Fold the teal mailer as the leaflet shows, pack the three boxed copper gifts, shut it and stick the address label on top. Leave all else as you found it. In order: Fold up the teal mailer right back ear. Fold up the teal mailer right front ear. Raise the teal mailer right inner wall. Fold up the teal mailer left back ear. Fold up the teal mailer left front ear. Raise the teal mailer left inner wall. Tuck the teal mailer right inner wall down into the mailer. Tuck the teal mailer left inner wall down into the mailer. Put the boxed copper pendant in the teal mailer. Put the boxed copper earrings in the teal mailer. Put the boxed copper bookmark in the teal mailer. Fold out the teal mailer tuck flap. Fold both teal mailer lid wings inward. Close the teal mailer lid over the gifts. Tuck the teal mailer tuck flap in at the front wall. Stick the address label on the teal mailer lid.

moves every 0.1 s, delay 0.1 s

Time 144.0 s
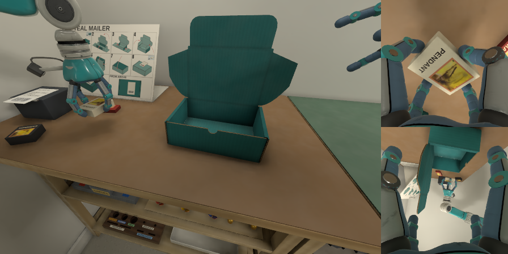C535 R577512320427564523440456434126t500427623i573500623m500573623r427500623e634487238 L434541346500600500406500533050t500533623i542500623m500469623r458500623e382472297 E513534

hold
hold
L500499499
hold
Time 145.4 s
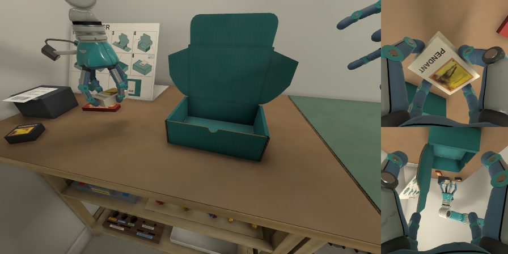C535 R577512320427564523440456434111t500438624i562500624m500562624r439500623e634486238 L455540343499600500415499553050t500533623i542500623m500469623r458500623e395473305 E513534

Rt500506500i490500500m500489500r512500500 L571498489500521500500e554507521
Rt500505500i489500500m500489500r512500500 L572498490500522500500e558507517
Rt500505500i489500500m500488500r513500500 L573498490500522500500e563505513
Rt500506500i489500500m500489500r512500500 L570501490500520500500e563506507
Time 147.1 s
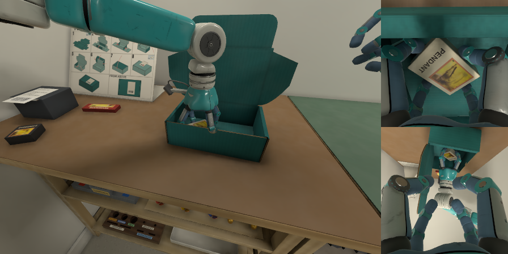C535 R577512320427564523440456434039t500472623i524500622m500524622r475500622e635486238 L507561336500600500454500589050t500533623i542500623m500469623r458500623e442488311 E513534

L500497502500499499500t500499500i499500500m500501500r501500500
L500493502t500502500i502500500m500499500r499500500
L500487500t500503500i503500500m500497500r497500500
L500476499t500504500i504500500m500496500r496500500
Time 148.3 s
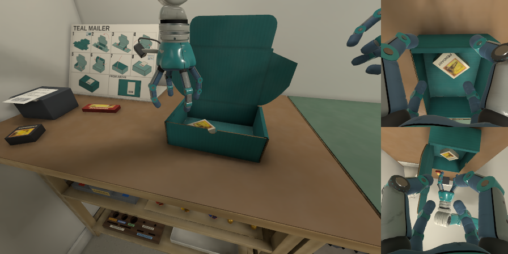C535 R577512320427564523440456434044t500471623i528500623m500528623r472500623e635486238 L485539337501600500456500590086t500550623i551500623m500450623r449500623e414475312 E513534

L433499496500504501500
L432499496499504500500
L432499496499503500500e448488473
L433499496500503500500
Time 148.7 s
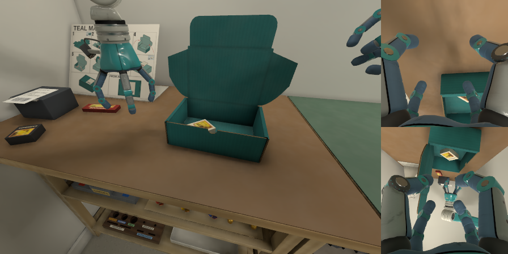C535 R577512320427564523440456434044t500471623i528500623m500528623r472500623e635486238 L451539335500600500461500592086t500550623i551500623m500450623r449500623e389471302 E513534

L434499496500503500500
L433499497500503500500
L433499497500503500500
L433499496499503500500
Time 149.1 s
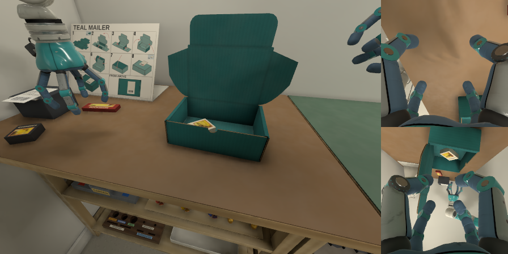C535 R577512320427564523440456434044t500471623i528500623m500528623r472500623e635485238 L425539335501600500465500594086t500550623i551500623m500450623r449500623e371466286 E513534

L433499496499503500500
L434499497500503500500e482485470
L434499497500503500500e486485473
L448499497500503501500
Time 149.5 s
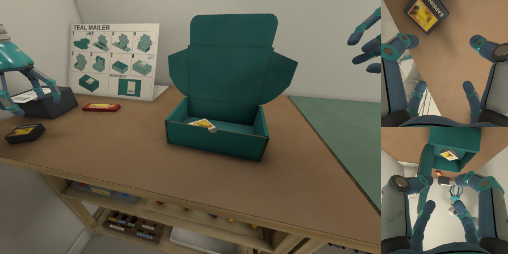C535 R577512320427564523440456434044t500471623i528500623m500528623r472500623e635485238 L396539333501600500469500595086t500550623i551500623m500450623r449500623e362460273 E513534

L475499498
hold
L501499500
hold
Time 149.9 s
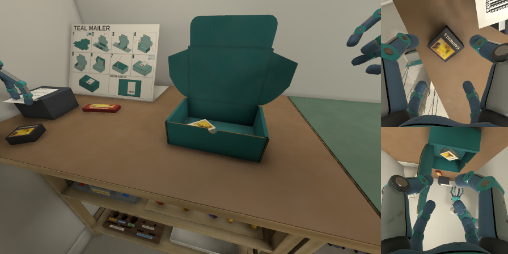C535 R577512320427564523440456434044t500471623i528500623m500528623r472500623e635486238 L385539333500600500471500596086t500550623i551500623m500450623r449500623e361459270 E513534

hold
L502519498500501500500t500496500i496500500m500504500r504500500
L503538497500502500500t500495500i495500500m500505500r505500500
L502542498i495500500
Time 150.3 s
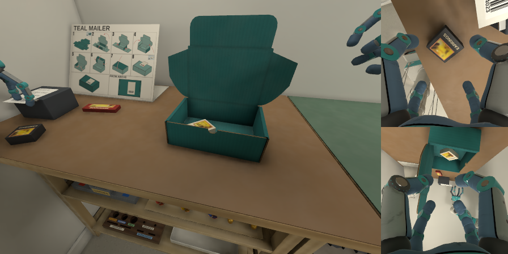C535 R577512320427564523440456434044t500471623i528500623m500528623r472500623e634486238 L386545333500600500472500596083t500548623i549500623m500452623r451500623e361463273 E513534

L501535499t500499500i496500500m500504500r503500500
L501528498t500494499i490500499m500510499r510500499
L500519499t500498500i497500500m500503500r503500500
L500511500t500499500i501500500m500498500r499500500
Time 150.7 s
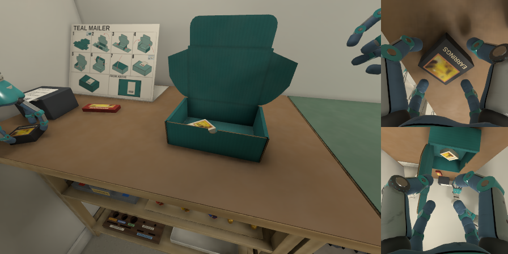C535 R577512320427564523440456434044t500471623i528500623m500528623r472500623e635486238 L387560332500600500473500596071t500543623i542500623m500459623r458500623e363469276 E513534

L499505500t500502500
L500501499
L500500499t500501500
L500500499500501500500
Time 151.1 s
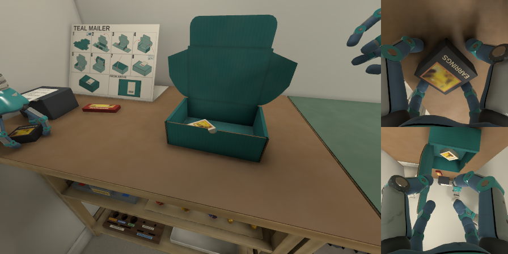C535 R577512320427564523440456434044t500471623i528500623m500528623r472500623e635486238 L387562333500600500473500596075t500544623i544500623m500456623r457500623e363470276 E513534

hold
L500500499500500500500r497500500
Lt500496500i496500500m500504500r503500500
Lt500495500i495500500m500505500r505500500
Lt500495500
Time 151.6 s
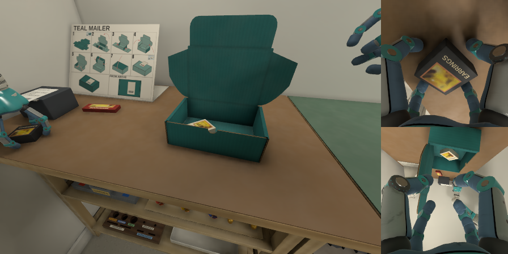C535 R577512320427564523440456434044t500471623i528500623m500528623r472500623e635486238 L386562333500600500473500596073t500543623i544500623m500457623r457500623e363470276 E513534

Lt500495500i495500500m500505500
Lt500495500i495500500m500505500r505500500
Lt500495500i495500500m500505500
Lt500495500i495500500m500505500r505500500
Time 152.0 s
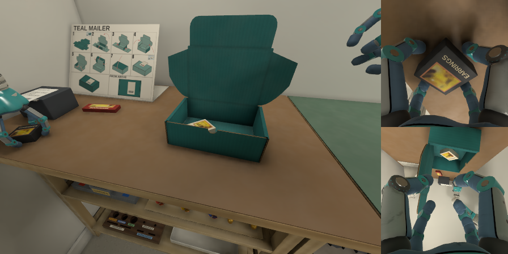C535 R577512320427564523440456434044t500471623i528500623m500528623r472500623e635486238 L387562333500600500473500596060t500536623i539500623m500463623r461500623e363470276 E513534

Lt500495500i495500500m500505500r505500500
Lt500495500i495500500m500505500
Lt500495500i495500500m500505500r505500500
Lt500501500i495500500m500499500r504500500
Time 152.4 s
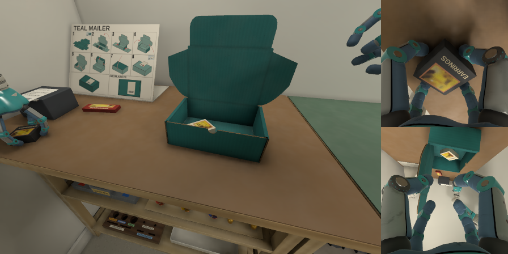C535 R577512320427564523440456434044t500471623i528500623m500528623r472500623e635486238 L387562333500600500473500596054t500533623i534500623m500466623r465500623e363470276 E513534

Lt500501500i495500500r499500500
Lt500498500i498500500m500503500r502500500
Lt500493498i494500498m500509498r507500498
Lt500489497i488500496m500514496r513500497
Lt500489497i486500496m500515496r515500496
L500499499
L500494499
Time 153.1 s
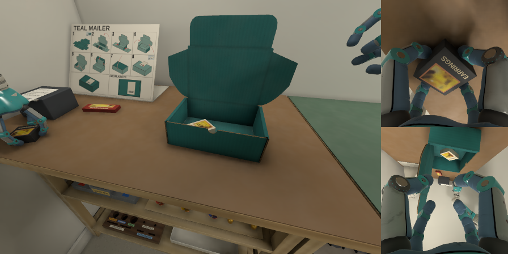C535 R577512320427564523440456434044t500471623i528500623m500528623r472500623e635486238 L387562333500600500473500596051t500532623i531500623m500468623r467500623e363470276 E513534

L500487499
L500474500
L500463499
L500455499
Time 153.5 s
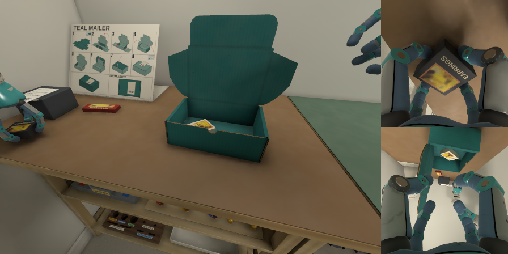C535 R577512320427564523440456434044t500471623i528500623m500528623r472500623e635486238 L387555333500600500473500596051t500532623i531500623m500467623r467500623e362465273 E513534

L500454500
L500470499
L500489499
hold
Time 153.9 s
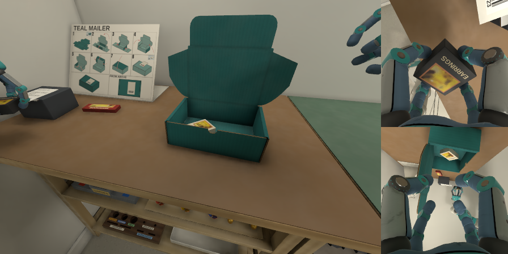C535 R577512320427564523440456434044t500471623i528500623m500528623r472500623e635486238 L387540332500600500473500596051t500532623i531500623m500467623r467500623e361460270 E513534

hold
hold
hold
L529498499500499500500
L558498499500497500500e511507522
